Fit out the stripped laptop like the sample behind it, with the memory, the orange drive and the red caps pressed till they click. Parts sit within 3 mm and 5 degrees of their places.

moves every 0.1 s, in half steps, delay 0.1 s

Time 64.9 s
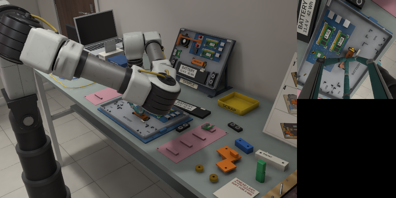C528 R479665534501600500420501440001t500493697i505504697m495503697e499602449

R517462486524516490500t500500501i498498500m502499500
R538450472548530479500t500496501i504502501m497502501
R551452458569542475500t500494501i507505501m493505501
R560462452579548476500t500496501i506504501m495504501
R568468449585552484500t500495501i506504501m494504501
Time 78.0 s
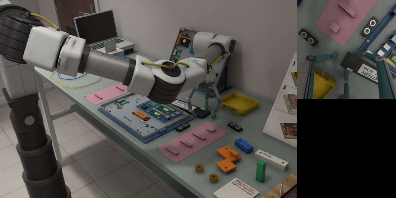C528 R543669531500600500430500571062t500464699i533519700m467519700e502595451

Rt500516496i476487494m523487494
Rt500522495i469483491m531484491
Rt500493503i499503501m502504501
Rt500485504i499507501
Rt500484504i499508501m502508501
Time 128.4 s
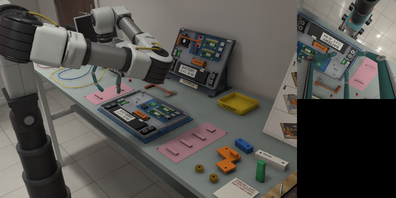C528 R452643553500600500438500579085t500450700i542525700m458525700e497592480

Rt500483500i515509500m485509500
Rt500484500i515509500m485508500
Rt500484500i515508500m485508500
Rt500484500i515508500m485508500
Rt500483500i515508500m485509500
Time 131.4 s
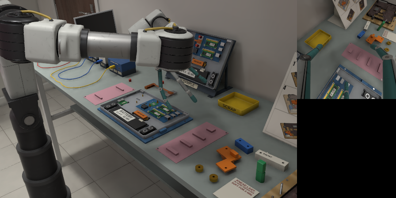C528 R529641515556579477435525428175t500403700i583548699m416548699e509571447

R586468419438448498500e502472441
R579468421439454500500e499476446
R571468424441458501500e497480448
R564470428445462503500e496482452
R557472432448466505500e496482455
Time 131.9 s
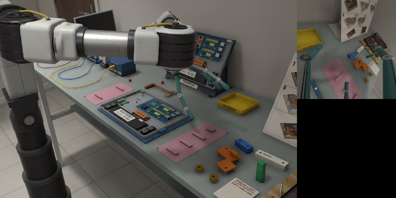C528 R547634497567567466466487407175t500403700i583548699m416548699e509565435

R550472437452472504500e496482458
R541474445456476505500e496484463
R533476451462480505500e495492468
R527480460468482505500
R521482467475486503500
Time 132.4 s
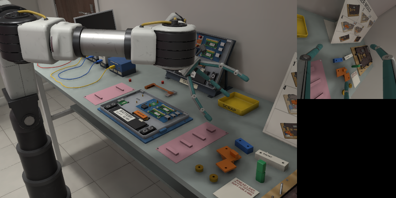C528 R556629485570559460483459410175t500403700i583548699m416548699e508562428

R515486476482490502500
R508490486487494502500
hold
hold
hold
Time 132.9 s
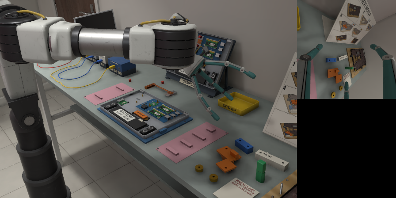C528 R559628482571556458488451414175t500403700i583548699m416548699e508561426

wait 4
R496496502
hold
hold
B500502500
B501506500
R496496502 B502514501
B502522501
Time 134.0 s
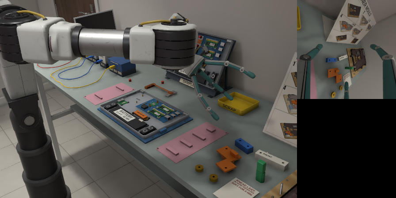C528 R558628483571556458488451413175t500403700i583548699m416548699e508561428

B503530501
B504536502
B505542502
B505548502
B505554503
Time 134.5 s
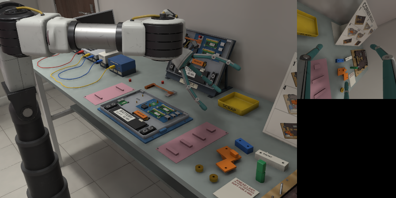C528 R550627501572556459488451413175t500403700i583548699m416548699e501561444

B506558503
B507563503
B507567503
B507570504
B508571504
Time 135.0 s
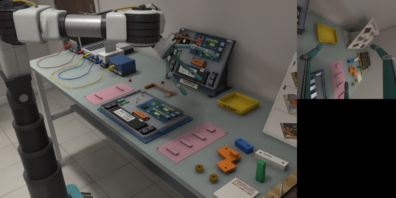C528 R536627532572556459489451413175t500403700i583548699m416548699e488561474

B508573504
B508574504
B508574504
B508573503
B507572503
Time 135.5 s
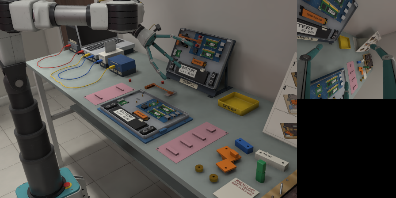C528 R519627570573556460490451413175t500403700i583548699m416548699e472561510

B507570504
B507566504
B507562503
B506558503
B505553503
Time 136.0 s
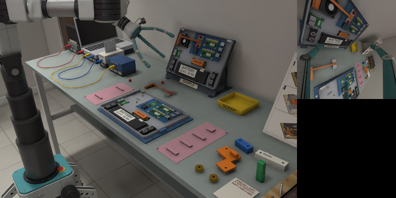C528 R502627607573556461491451413175t500403700i583548699m416548699e454561549

B505547502
B505541502
B504535502
B503528501
B502521501
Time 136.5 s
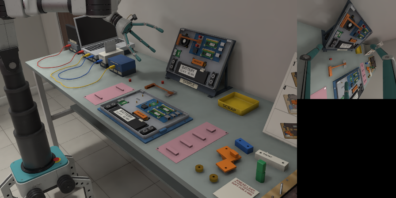C528 R493627625573556462492451413175t500403700i583548699m416548699e446561565

B501513501
hold
hold
hold
R506510506497508497500e505496532 B500501500
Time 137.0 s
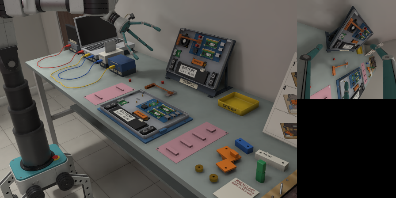C528 R491627629573556462492451413175t500403700i583548699m416548699e443561570

R512524517494516494500e507498565
R522540532491526489500e508500607
R531552540488532486500e504504629
R538562536488536483500e496514646
R540564533488534480500e488518646
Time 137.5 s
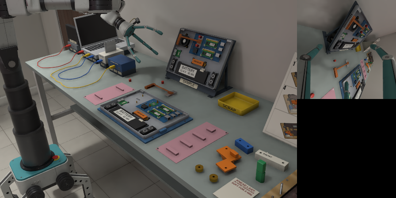C528 R494634633570550449478448418175t500403700i583548699m416548699e444561584

R540564522491528483500e483522622
R537560513494518486500e482526594
R531552502497510492500e486526558
R527544495
R517530494
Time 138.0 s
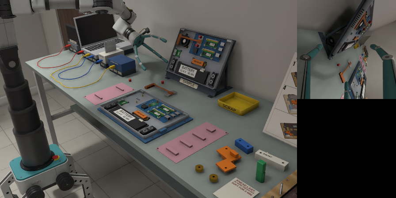C528 R502646635565541436460446426175t500403700i583548699m416548699e442565607

hold
hold
hold
hold
R512500487499506499500
R529504473497510494500
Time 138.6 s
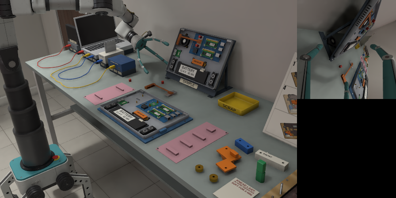C528 R504649634565541436460446425175t500403700i583548699m416548699e441567609

R543508458496514493500
R550510451494516492500
R550510451493516490500
R549510455493516490500
R546508461493514490500
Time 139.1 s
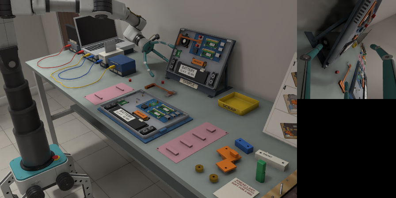C528 R513651625559535428450446433175t500403700i583548699m416548699e440572611

R542510465496514490500
R539508468496514490500
R535508472496512490500
R524504481496508493500
hold
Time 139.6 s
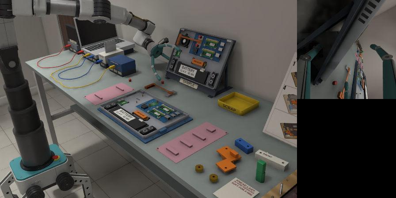C528 R521653619555529421441447439175t500403700i583548699m416548699e437578616

hold
hold
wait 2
R499498499
R501498496499502499500
R506500494499504499500
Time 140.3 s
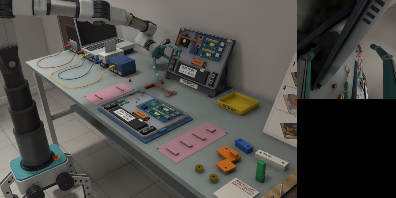C528 R522653618554528421440447440175t500403700i583548699m416548699e436580618

R506502494
R506502494500504497500
R506502494
R506502494499502499500
R503504497
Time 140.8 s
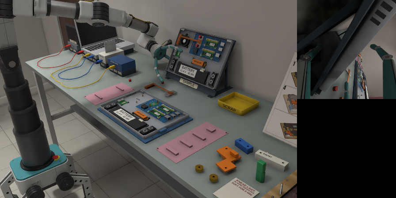C528 R524654616552527419438447442175t500403700i583548699m416548699e434583622

R501504499
R499504499
R499502499497500500500
R497502500
hold
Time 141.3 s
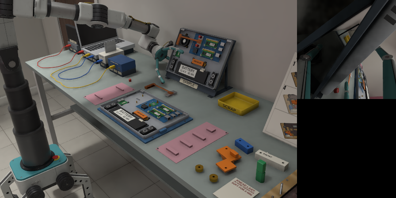C528 R524656616552526419438447443175t500403700i583548699m416548699e432585623

R497500500
hold
R496498499
Rt500499499
hold
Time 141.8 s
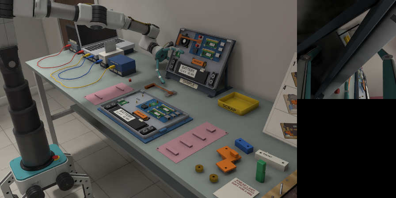C528 R525656616552526419437446443175t500404700i583548699m416548699e431586625

hold
hold
Rt500499499
R494494497
hold
Rt500498500
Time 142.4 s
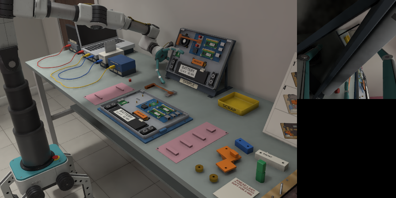C528 R525656616552526419438446443175t500404699i583548699m416548699e431586625

hold
R496496499t500500501
hold
hold
R494494500500500503500t500501500
R493494502502500504500
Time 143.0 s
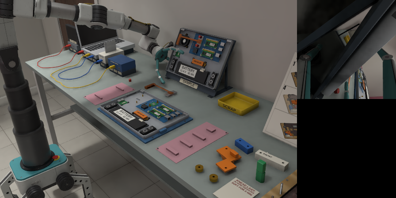C528 R525656616552526419438446443175t500403700i583548699m416548699e432586624

R493492502503502508500
R492490503504502510500
R490488504507504513500
R489488503509504514500
R487490502510504513500
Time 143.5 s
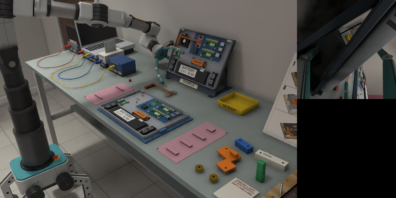C528 R524656617549531419440444442175t500404700i583548699m416548699e433584623

R487494499512504511500
R486496500513504510500
R484496499514506511500
R483496500514504508500t500498499
R483496500514502508500t500497499
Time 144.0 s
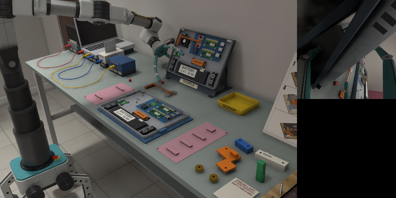C528 R521656616543542420442445440175t500406700i583548699m416548699e437579617

R482496502513500507500t500496499
R483496500510500507500t500496499
R486496500t500496499
hold
R493496502501500501500
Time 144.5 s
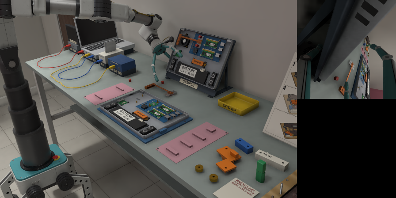C528 R519656616542548423444447437175t500404700i583548699m416548699e439576612

hold
hold
Rt500497498
hold
R494496500
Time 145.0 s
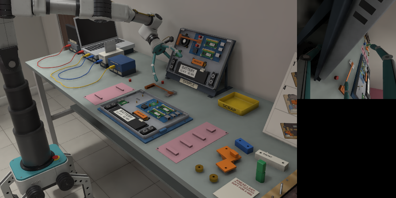C528 R519656617541549423444447437175t500404699i583548699m416548699e439575612

R490496499501498501500
R487496499
R484496499503498503500
R483496500t500498500
R483496500503500503500
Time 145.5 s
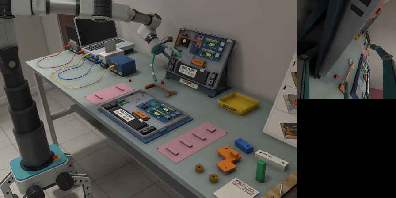C528 R517656616541550424445447436175t500402699i583548699m416548699e440575610

R483496500503500503500t500499500
R483496500504500504500
R483496503506498506500t500501500
R483496503507498507500
R485496505509500508500
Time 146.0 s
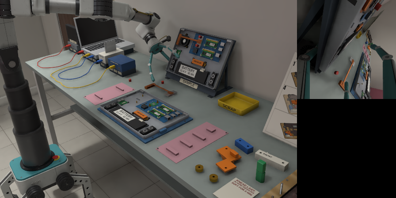C528 R515656617541553425446448434175t500402699i583548699m416548699e441573607

R487496505511500508500t500501500
R489496506511500508500
R489496503513498510500
R489496503511498508500
R490496504510498507500
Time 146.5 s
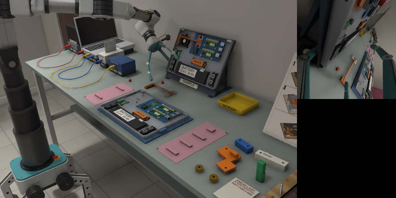C528 R512657618538560430450450430175t500404699i583548699m416548699e442571602

R493496502509500505500
hold
hold
hold
hold
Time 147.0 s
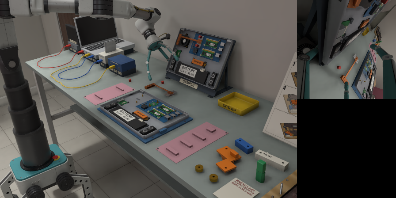C528 R512657619536565433452451427175t500404699i583548699m416548699e443570599

hold
R497498500
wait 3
R503498503501498499500
R509498505503498500500
R513498510506496500500
R513498510509496503500
R506500511511496505500
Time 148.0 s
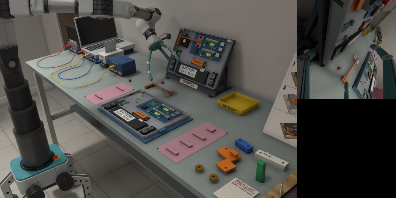C528 R513657619537566434453453426175t500404699i583548699m416548699e443570599

R499500507517498508500
R492502506520498511500
R487502505521498512500
R485502505521498512500
R485502507521498512500
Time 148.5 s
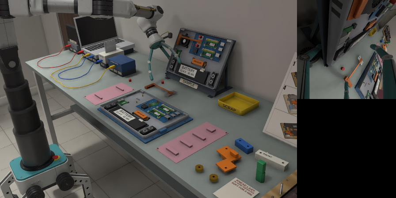C528 R513659621534574442456458421175t500404699i583548699m416548699e443569594

R482504507521498512500
R480504509521500512500
R480506509520500511500
R480504509517500511500
R483504509516500510500
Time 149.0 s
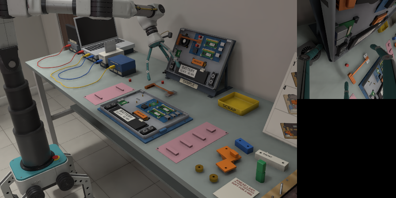C528 R510661623528584454460466415175t500404699i583548699m416548699e444568586

R485502507514500508500
R489500506
hold
hold
R496498502501500501500
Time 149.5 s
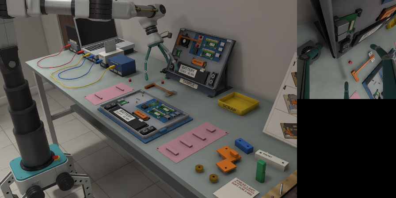C528 R508662625524589461461472412175t500404699i583548699m416548699e443568582

hold
hold
R502496504503502500500
R503496508504502501500
R497498514506502503500
